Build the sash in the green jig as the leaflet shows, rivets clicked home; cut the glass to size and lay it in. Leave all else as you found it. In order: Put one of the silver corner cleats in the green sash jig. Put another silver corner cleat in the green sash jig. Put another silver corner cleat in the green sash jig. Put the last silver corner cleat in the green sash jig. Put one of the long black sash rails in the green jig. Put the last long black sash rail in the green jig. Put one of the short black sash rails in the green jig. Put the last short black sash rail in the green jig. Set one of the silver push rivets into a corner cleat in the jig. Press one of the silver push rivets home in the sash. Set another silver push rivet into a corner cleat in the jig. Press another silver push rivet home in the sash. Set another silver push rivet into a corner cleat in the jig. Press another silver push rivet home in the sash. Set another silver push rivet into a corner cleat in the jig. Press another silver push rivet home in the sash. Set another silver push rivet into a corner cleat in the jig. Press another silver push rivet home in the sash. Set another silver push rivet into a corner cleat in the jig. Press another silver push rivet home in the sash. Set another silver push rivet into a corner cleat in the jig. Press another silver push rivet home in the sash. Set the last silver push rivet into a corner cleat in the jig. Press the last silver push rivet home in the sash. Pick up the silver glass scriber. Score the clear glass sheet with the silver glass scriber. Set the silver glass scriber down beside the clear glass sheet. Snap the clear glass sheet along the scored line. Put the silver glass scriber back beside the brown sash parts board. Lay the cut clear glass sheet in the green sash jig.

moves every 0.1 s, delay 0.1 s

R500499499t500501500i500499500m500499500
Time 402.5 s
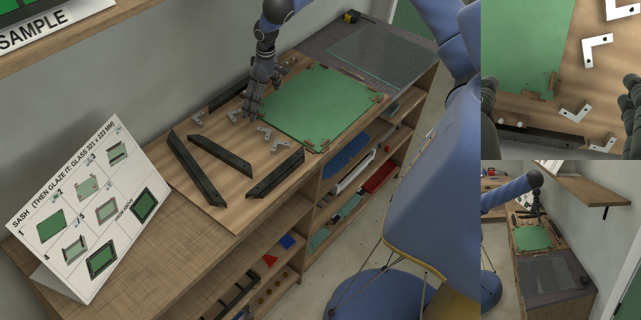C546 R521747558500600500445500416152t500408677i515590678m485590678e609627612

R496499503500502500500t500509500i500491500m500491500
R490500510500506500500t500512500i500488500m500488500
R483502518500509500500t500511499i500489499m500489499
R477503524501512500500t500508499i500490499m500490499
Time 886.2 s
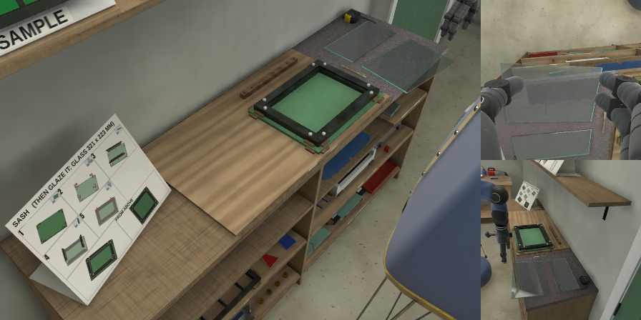C546 R696718622492599493423489437130t500423680i515575681m485575681e736608527

Ri500511497m500511497
Ri500506498
Rm500504499
Rt500499500i500501500m500501500
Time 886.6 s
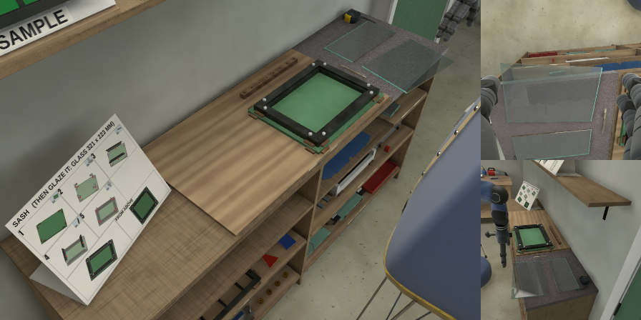C546 R696718622492599493423489437152t500409676i515590678m485590678e736608527

R500499498501499500500t500506500i500496500m500495500
R501504496504494502500t500513500i500488500m500487500
R502509494508488505500t500512500i500488500m500488500e515495486
R503512494510485506500t500510500i500489500m500488500
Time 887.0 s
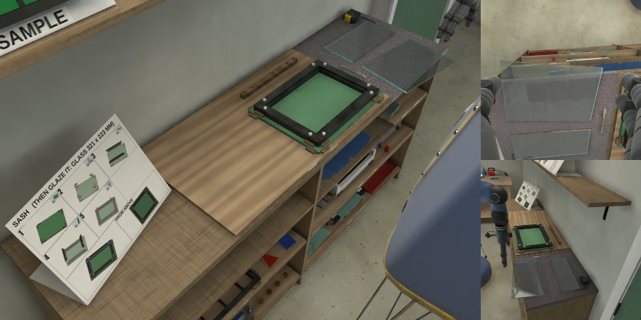C546 R696720622490599496428491432141t500418677i515581678m485581678e740608523

R504513493511484506500t500507500i500489500m500488500
R503514494512483506500t500506500i500489500m500488500
R503514495513483506500t500505500i500489500m500488500
R503514494513484505500t500506500i500489500m500488500
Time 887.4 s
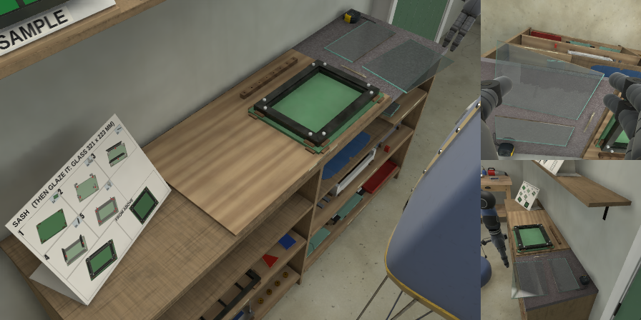C546 R697726621482598509448498415117t500427677i515568678m485566678e749607514

R503514493514484504500t500507500i500489500m500488500
R502514493514484503500t500508500i500489500m500488500
R503514494514484503500t500509500i500488500m500488500e514506483
R503514495515485503500t500509500i500488500m500488500
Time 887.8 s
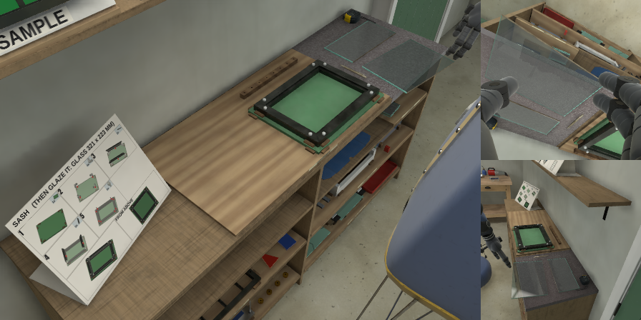C546 R698733619475594521467512406098t500434677i515556678m485554678e755606507

R503515494515485502500t500509500i500488500m500488500
R503514494515485501500t500509500i500488500m500488500
R503515494516485501500t500509500i500488500m500488500
R503515494516486501500t500511500i500488500m500488500
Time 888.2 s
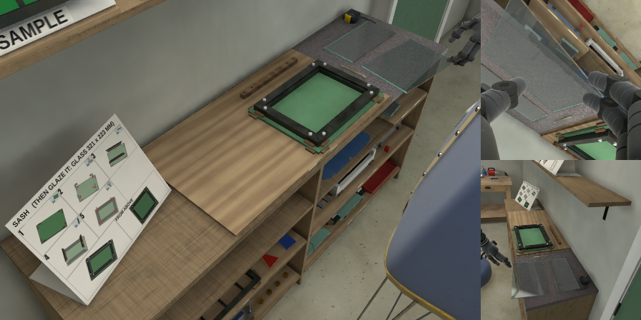C546 R698739618467588534489532406073t500446677i515542678m485539678e760608499

R503514494516486500500t500512500i500487500m500488500e506513490
R503514495517487499500t500512500i500488500m500495500e507521487
R503515495517487498500t500512500i500494500m500495500e505518489
R502515494517487498500t500513500i500496500m500496500
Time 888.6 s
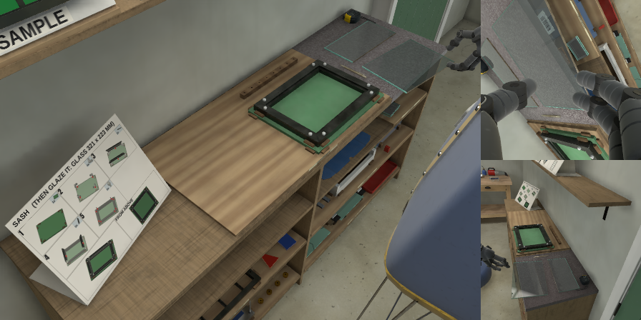C546 R700747616458578547511556418042t500461677i515525678m485526678e765613491

R502516495518488498500t500513500
R502517496519488497500t500504499i500495499m500496499
R501517496518489496500t500511496i500490497m500490497e498524499
R501513498512493497500t500503500i500500499m500501500e502534488
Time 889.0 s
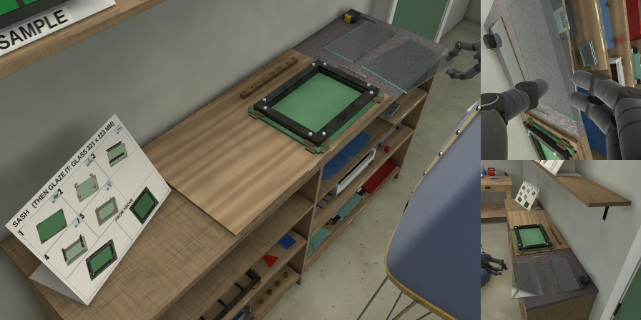C546 R700755615451566557528574439026t500473676i515521678m485521678e765620490

R499509500507497499500i500503501m500503501e504543480
R497507500504498500500e502542481
R497507500503498499500e499537486
R497507501503498499500e497533489
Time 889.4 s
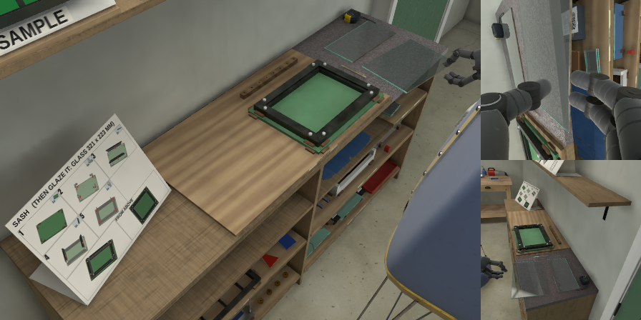C546 R700760616449561561532579448023t500476677i515522678m485522678e767636480

R496507502503499499500e496534488
R496507502503499499500e495534489
R497507501503498499500e493533492
R497507502503498499500e492530493
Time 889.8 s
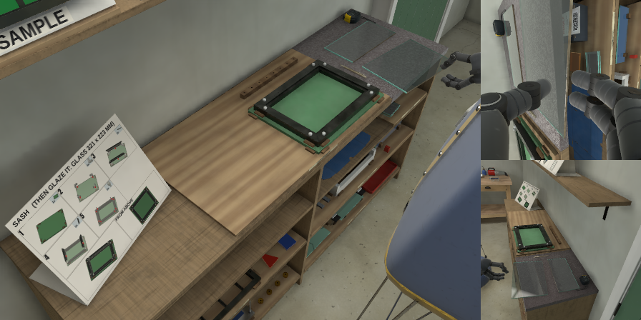C546 R698763617448558563535581453023t500476677i515522678m485522678e766649474

R494512505e487538495
R490518508e481548496
R488519509500500499500e479546499
R490514507e482534502
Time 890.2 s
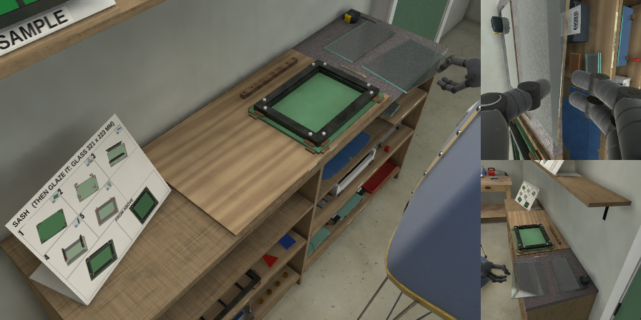C546 R696769619448557563536582456023t500476677i515522678m485522678e762662471

R494508504e487521503
R497503501
hold
hold
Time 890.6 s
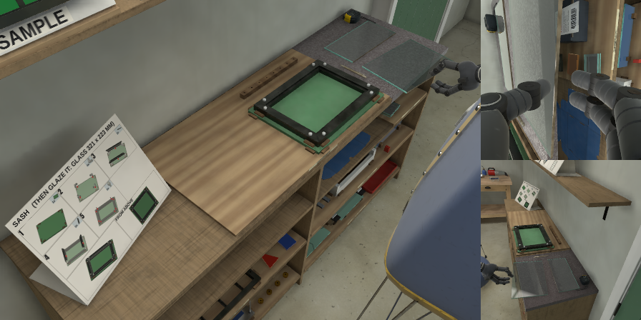C546 R693774622448557563536582456023t500476677i515522678m485522678e757672470

hold
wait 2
R499498500
hold
hold
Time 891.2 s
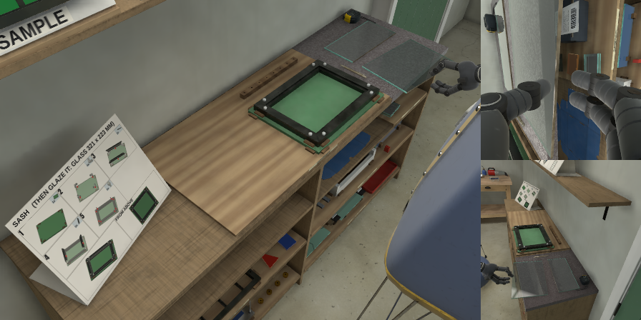C546 R693774622448558563536582455023t500476677i515522678m485522678e757672471

R497499507500501500500e491509508
R495500514e486514511
R494499514500501500500e487513512
R493499510e489510510
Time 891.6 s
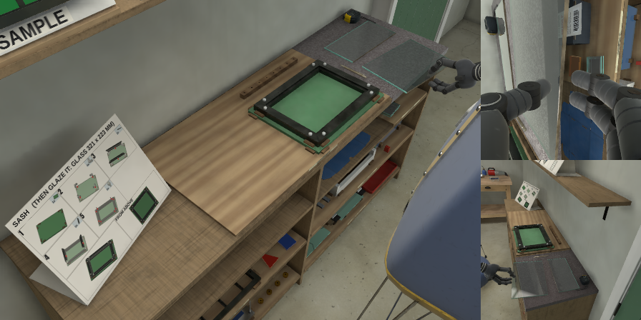C546 R691774626449557564536582455024t500476677i515522678m485522678e754674472

R493498507e490509510
R494498506e490508509
R497498503
hold
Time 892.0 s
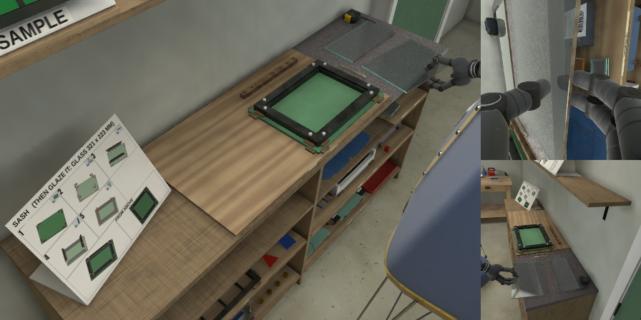C546 R689774629449557564535582455024t500476677i515522678m485522678e751678474

R499499499
hold
Rt500505500i500495500m500496500
Rm500495500
Rt500505500i500494500m500495500
Rt500505500i500494500m500495500
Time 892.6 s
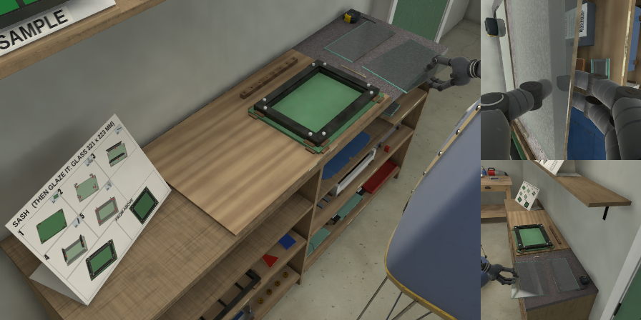C546 R689774630449557564536582455017t500480677i515519678m485520678e751678475

Rt500505500i500494500m500495500
Rt500505500i500494500m500495500
Rt500505500i500500499m500495500
Rt500506497i500494497m500495498
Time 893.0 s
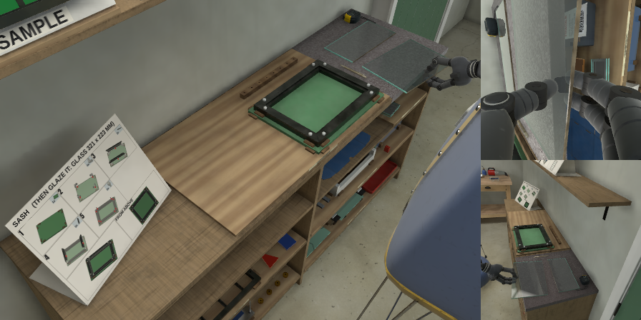C546 R689774630449557564536582455006t500486677i515515679m485514679e751678475

Rt500517491i500484493m500487494
Rt500527485i500475489m500478489
R500496499499500499500t500528483i500474487m500476487
R499485500495500496500t500527484i500474487m500476488
R497473502490500492500t500527485
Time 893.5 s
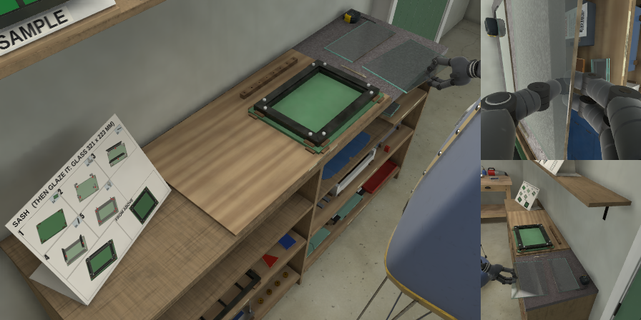C546 R689774630450559563536581454001t500489675i515513678m485513678e752675476

R494463505486500488500e506452541
R491458507483499486500t500526486e498448551
R489457511483499486500e488454556
R487459513484500486500e480454561
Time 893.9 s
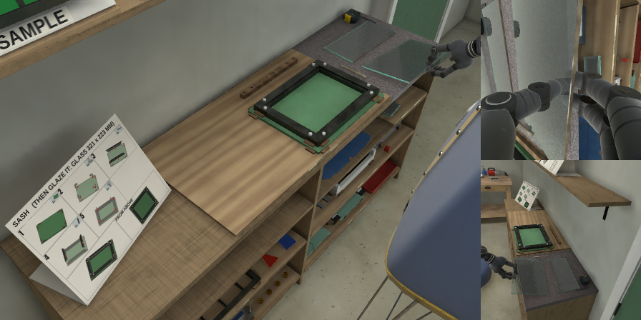C546 R688762631459575551547566441001t500490675i515513678m485513678e754660488

R485460515485500488500e473452565
R483462518486500489500e467450564
R483465519488500490500e463452560
R484470517491500492500e464454552
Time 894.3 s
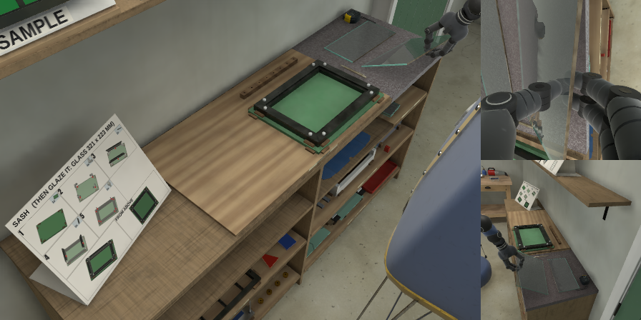C546 R682745639475591532557540429000t500490675i515513678m485513678e743637516

R486473516493500494500e465451546
R487476514494500495500e464445543
R485477515494500495500e458442543
R483480516494500495500
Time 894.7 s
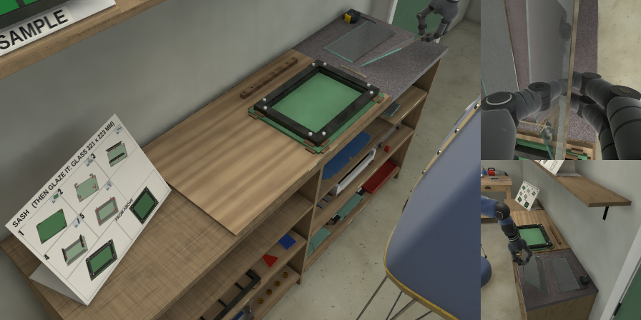C546 R676735646483596522560528425000t500490675i515511677m485512677e730617532

R481481518494500495500
R481481520494500495500
R480484521494500495500
R479486522494500495500
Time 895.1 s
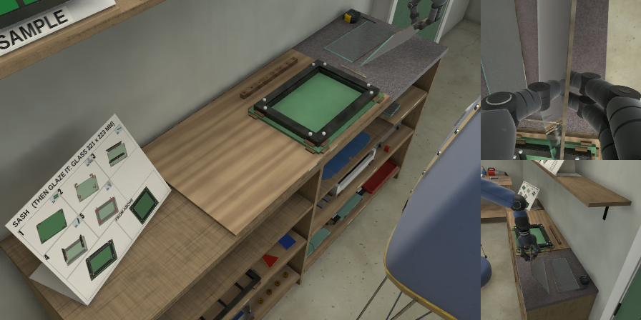C546 R669728655489599513561517423000t500489675i515511677m485511677e707600547

R479490521494499494500
R480493520494499494500i500478490
R482494518494500495500
R484491516495500495500
